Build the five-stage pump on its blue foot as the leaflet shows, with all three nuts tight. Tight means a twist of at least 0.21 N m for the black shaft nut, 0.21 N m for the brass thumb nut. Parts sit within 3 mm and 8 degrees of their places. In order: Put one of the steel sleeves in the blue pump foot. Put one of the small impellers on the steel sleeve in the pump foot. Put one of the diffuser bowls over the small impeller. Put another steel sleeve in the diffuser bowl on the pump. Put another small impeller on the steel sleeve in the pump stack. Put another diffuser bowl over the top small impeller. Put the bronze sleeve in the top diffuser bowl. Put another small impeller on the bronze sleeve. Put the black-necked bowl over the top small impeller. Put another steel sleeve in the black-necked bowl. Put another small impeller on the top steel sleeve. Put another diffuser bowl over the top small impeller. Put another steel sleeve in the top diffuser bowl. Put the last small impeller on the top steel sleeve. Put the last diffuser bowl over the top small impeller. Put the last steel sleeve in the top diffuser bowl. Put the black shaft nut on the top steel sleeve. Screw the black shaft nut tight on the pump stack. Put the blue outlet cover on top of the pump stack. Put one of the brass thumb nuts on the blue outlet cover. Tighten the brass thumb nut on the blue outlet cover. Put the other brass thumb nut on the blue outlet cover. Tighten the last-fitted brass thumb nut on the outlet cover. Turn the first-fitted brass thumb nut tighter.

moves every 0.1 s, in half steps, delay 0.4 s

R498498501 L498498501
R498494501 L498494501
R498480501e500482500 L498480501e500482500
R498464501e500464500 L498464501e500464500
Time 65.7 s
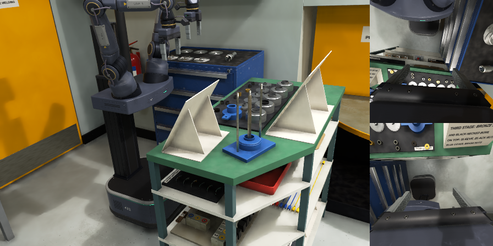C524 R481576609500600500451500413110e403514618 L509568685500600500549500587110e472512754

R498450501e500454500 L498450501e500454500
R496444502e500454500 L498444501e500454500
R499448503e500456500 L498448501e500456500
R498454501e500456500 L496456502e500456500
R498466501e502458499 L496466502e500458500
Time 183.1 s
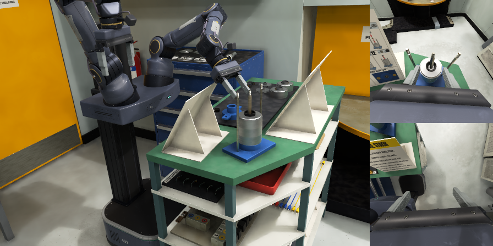C524 R445559498500600500446500416110e393496557 L545592524548568444424500435056e532532633

L518518616501466502500e494476551
L518520616501466502500e491476550
L516524617500466500500e492480547
L515526615500466500500e492484545
L516528613501466502500e493486542
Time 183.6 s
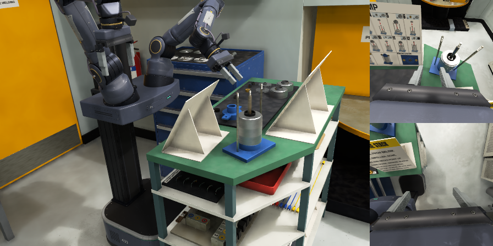C524 R445559498500600500446500416110e393496557 L548592554562568460446499416042e531523648

L517532614503466501500e494490539
L514534614502468499500e494492536
L514538614500468500500e496496535
L515540611500468500500e498500534
L514544609501468502500e503504531
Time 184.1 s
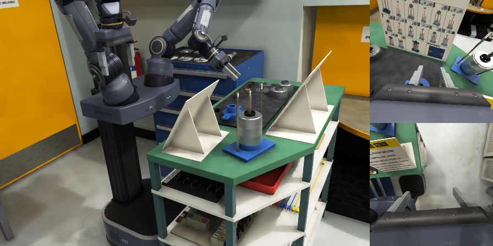C524 R445559498500600500446500416110e393496557 L552598581570568478470499404042e529518660

L511542609500470500500e503506531
L511542609500470500500e505508530
L511546609502468499500e509514530
L511548606502470499500e512520528
L508552596500478500500e516524530
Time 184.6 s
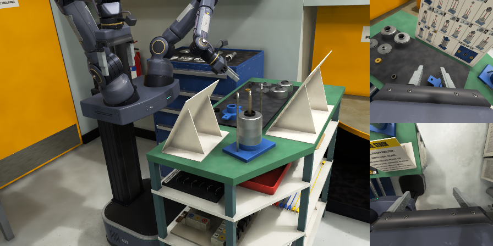C524 R445559498500600500446500416110e393496557 L556608609573568498498499400042e528518669

L508556585500488500500e520530532
L505554570501494502500
L503546550
L501530532
L500516519
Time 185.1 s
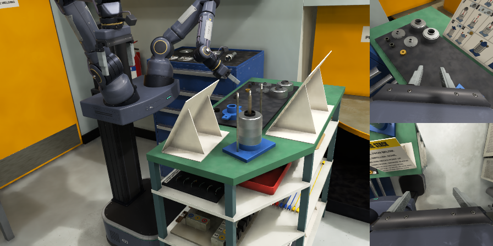C524 R445559498500600500446500416110e393496557 L559621635572568515521499402042e532524678

L500506507
hold
hold
L498498501
hold
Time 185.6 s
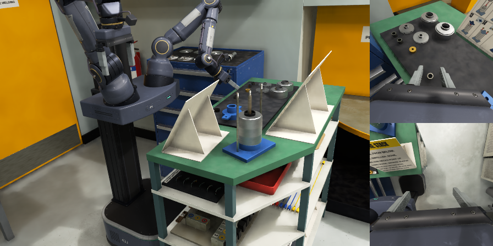C524 R445559498500600500446500416110e393496557 L560630645571568516523500403042e534528681

hold
hold
L497500499
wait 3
L498522501
L500544500
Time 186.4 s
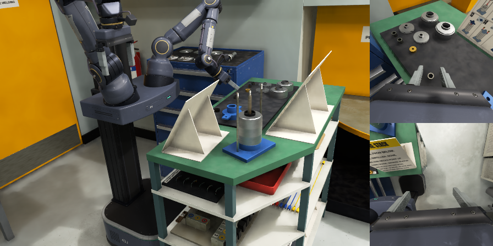C524 R445559498500600500446500416110e393496557 L560630645571569516523500403042e534529681

L500554500501500497500
L498548501e534560491
L496530500
hold
hold
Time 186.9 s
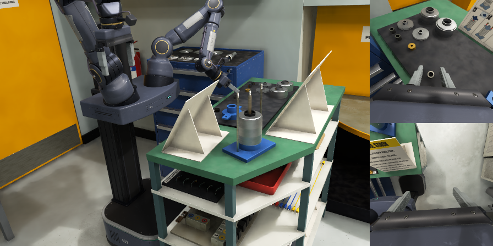C524 R445559498500600500446500416110e393496557 L560637645571568517523500403042e540536679

L500498500500500500460
L500498500500500500460
L498498501500500500460
hold
hold
hold
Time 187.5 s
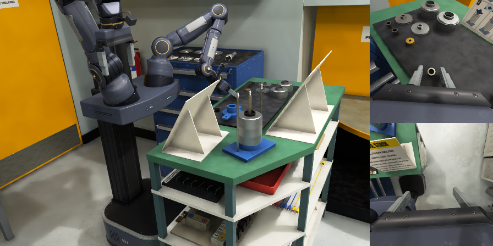C524 R445559498500600500446500416110e393496557 L560641645572568517523500403042e542541678

hold
L498500501498500501462
hold
hold
hold
hold
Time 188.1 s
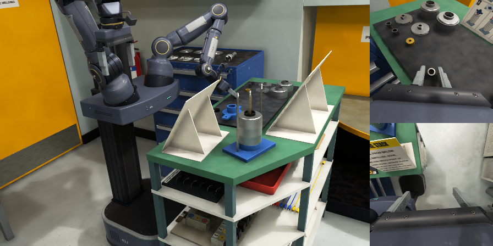C524 R445559498500600500446500416110e393496557 L560641645572568517523500403020e542541678

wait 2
L500474500
L501446497
L499418484500504500500
L498410463502508499500e448418499
L500418436502514499500e458438489
L503434414500520500500e472458477
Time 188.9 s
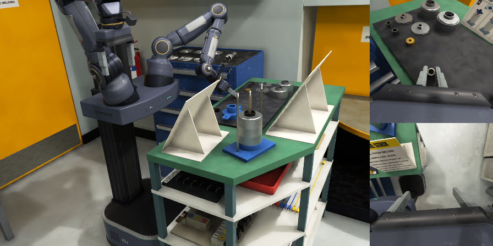C524 R445559498500600500446500416110e393496557 L560638644571568516523500403019e539535679

L503446399500524500500e486474469
L501450396500526500500
L501454396499526498500
L501452396497526499500
L501454396498524501500
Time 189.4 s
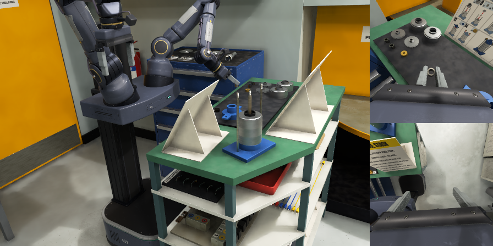C524 R445559498500600500446500416110e393496557 L560619629573568508511500401019e529521675

L501452396500524500500e503500470
L500452394500526500500e508506467
L501452396499526498500e505506466
L501452396499526498500e505506462
L500454397500524500500e506508461
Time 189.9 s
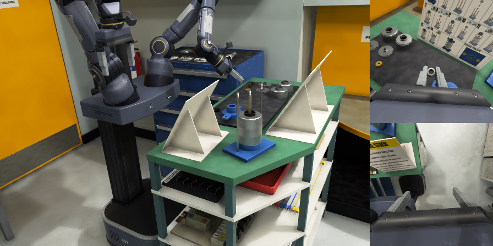C524 R445559498500600500446500416110e393496557 L561607602573568492489500401019e528518667

L499452395498524501500e507510458
L500452397497524499500e507514458
L501452396499526498500
L500454397499526498500
L497454396500526500500
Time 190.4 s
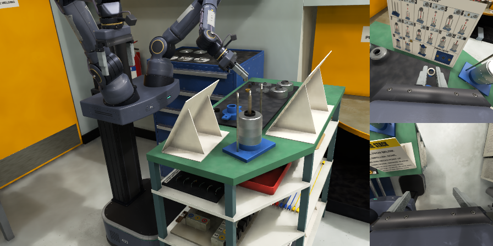C524 R445559498500600500446500416110e393496557 L561594572569568475465500406019e530520657

L494458395500524500500e505526443
L489466391497522499500e504532434
L483478393497520499500e498534424
L475490395e487534414
L472500402e478536408
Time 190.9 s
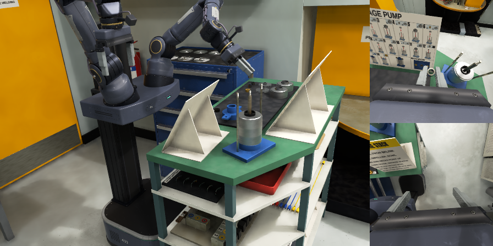C524 R445559498500600500446500416110e393496557 L561583547562568462447501415019e531525643

L473508418e476534419
L477510439499500498500
L483508461
L491504482
L497500495
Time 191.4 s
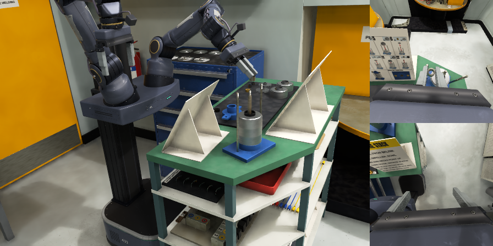C524 R445559498500600500446500416110e393496557 L556580518557568455438500421019e527533623

hold
hold
hold
hold
hold
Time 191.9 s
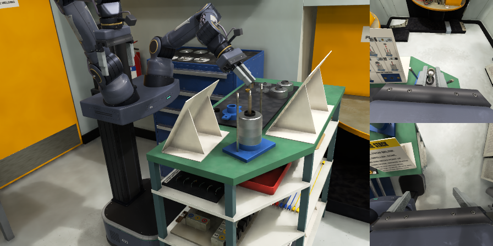C524 R445559498500600500446500416110e393496557 L553582512558568455438500421019e525536616

L500498504
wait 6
L499512506
L497526507
L498540504501500502500
L499546503
L500558504e513528494
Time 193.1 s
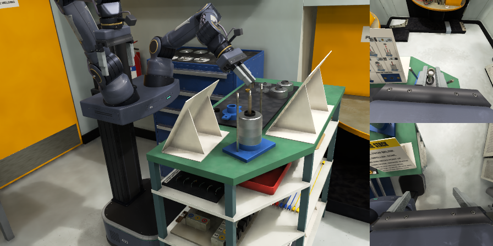C524 R445559498500600500446500416110e393496557 L553582512558568455438500421019e525536617

L500570504
L499570503
L499560503
L499542503
L499528503500500500519
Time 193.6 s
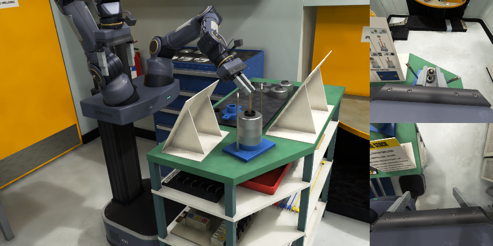C524 R445559498500600500446500416110e393496557 L553597512557569455438500421019e527541615

hold
L499502503
hold
hold
hold
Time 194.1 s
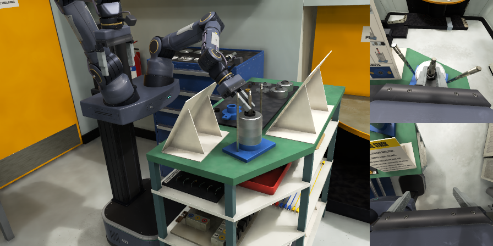C524 R445559498500600500446500416110e393496557 L553607512557569455438500421019e528545613

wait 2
L487474513
L473450524e500468523
L458422535e498450534
L457416545500498500504e495444541
L470422566500492500500
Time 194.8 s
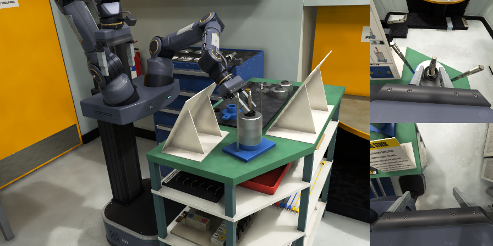C524 R445559498500600500446500416110e393496557 L553606513557569455438500421038e528544614

L490442586500484500500
L516470605500474500500
L536498612500470500500e509470560
L548512616500466500500e514482560
L549516618501466502500e511482559
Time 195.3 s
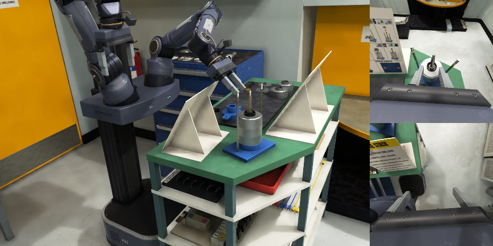C524 R444559498500600500446500416110e393496557 L544589524559568457441500419038e527529626

L548516616501466502500e507482557
L548516616500466500500e504482556
L547516617500466500500e501484556
L546516615500466500500e500486554
L546518615502466499500e501490551
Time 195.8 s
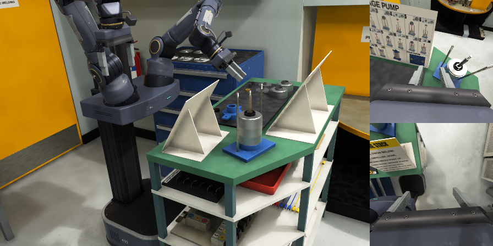C524 R445559498500600500446500416110e393496557 L554589552568568474464500407042e529523642

L546520615502466499500e500492549
L546524615500466500500e499494548
L543526615500468500500e500496545
L541528611500468500500e500498542
L541532609500468500500e503502538
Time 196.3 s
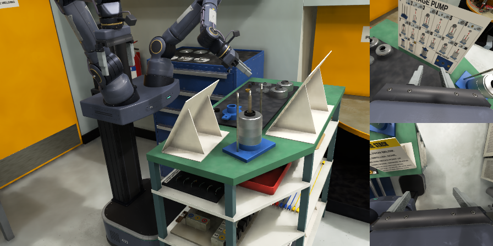C524 R445559498500600500446500416110e393496557 L568594584573568497496500400042e529519656

L542534610501468502500e504506537
L540536610501468502500e505508535
L541536611500468500500e507512534
L537536606501470497500e507514531
L539536608502470499500e509516530
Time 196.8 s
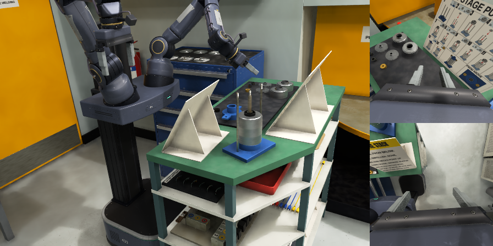C524 R445559498500600500446500416110e393496557 L578601610572568516522499402042e529519667

L537536606500470500500e511518529
L537536606500468500500e512520528
L537540606500470500500e514524527
L535546598500476500500e516530526
L531554589500484500500e519534526
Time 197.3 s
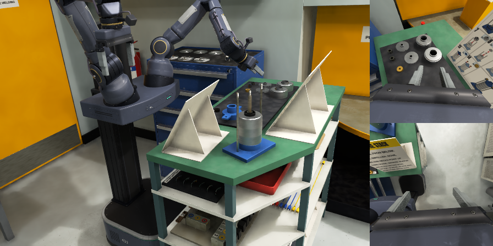C524 R445559498500600500446500416110e393496557 L590612641563568537551500414042e531522676

L525554571500492500500
L521546553
L511532533
L504520518
L501508509
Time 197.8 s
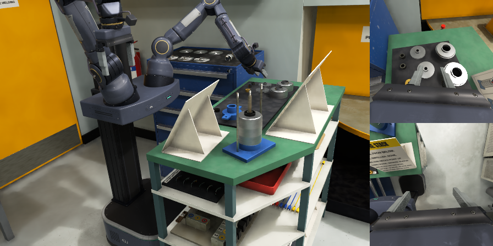C524 R445559498500600500446500416110e393496557 L598624663555568548566500425042e535530682

hold
hold
hold
hold
L499498498
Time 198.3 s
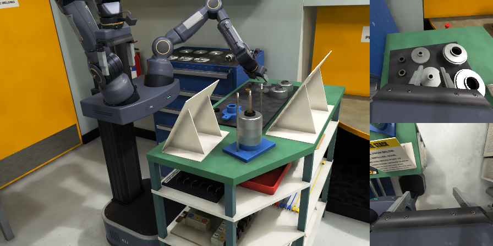C524 R445559498500600500446500416110e393496557 L601630670555568548566500425042e536533684

L498498497
hold
L496498498
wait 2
L498522501
L497546499
L497556499500498500500
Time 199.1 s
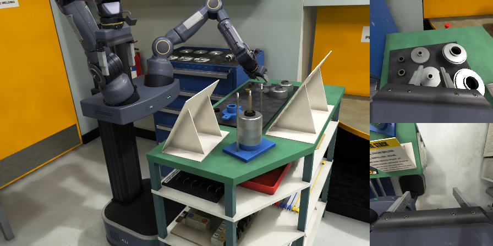C524 R445559498500600500446500416110e393496557 L601630669555568548566500425042e536533684

L497548499
L498528501e513528502
hold
L497498502
L497498499500500500460
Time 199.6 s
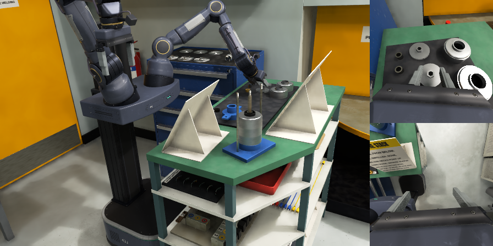C524 R445559498500600500446500416110e393496557 L601639669555568549566500425042e541540682

L497498499500500500460
L498498501500500500460
L498498501
L498498501500500500460
hold
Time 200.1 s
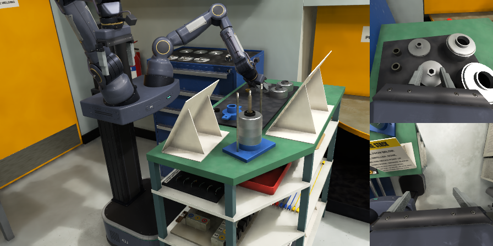C524 R445559498500600500446500416110e393496557 L600642669555568549567500425042e541541683

hold
hold
hold
hold
hold
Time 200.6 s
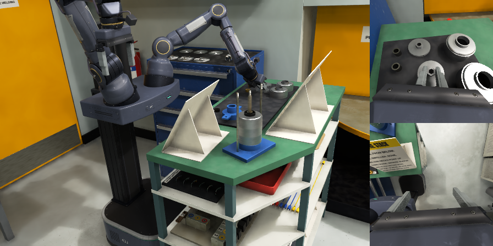C524 R445559498500600500446500416110e393496557 L600642669555568549567500425020e541541683

hold
L498474501
L498444497500502500500
L494418483500506500500
L489410462500510500500
L482424436502520499500e471452492
L479442412502530499500e480466487
L476454400500536500500e484472482
L474458396500536500500e486474478
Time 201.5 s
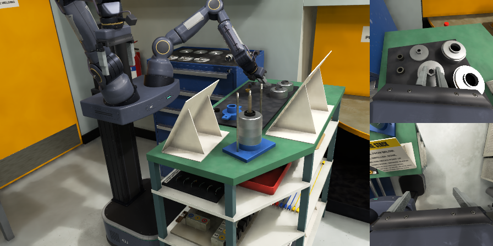C524 R445559498500600500446500416110e393496557 L599627665556568546563500423020e535531682

L470460394500538500500e489478479
L469460392500538500500e489482479
L470458391500538500500e491484477
L470458391500536500500
L470460394498536501500
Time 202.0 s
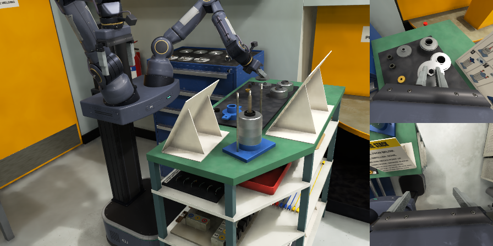C524 R445559498500600500446500416110e393496557 L593615640568568528537501407020e531523678

L469460392497536499500
L469460392499536498500
L468460391500538500500e501498476
L467460393500538500500e502502477
L467458393500536500500e503502475
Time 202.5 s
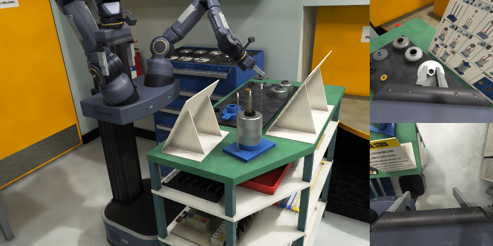C524 R445559498500600500446500416110e393496557 L585604609573568502502500400020e528519671

L466458392500536500500e503502470
L465458390498538501500e504504469
L465460394497538499500e506506468
L466458392497538499500e508510464
L464460393500538500500e509514461
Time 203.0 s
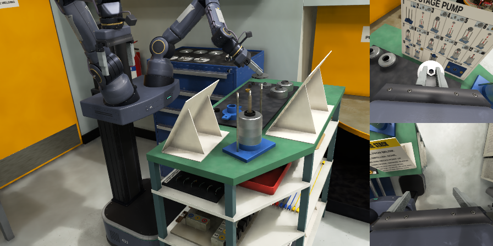C524 R445559498500600500446500416110e393496557 L576594581570568478470501405020e529519664

L464458393500538500500e509518457
L464460396499536498500e510520456
L463462394497536499500
L462474397497532499500
L460482393500528500500
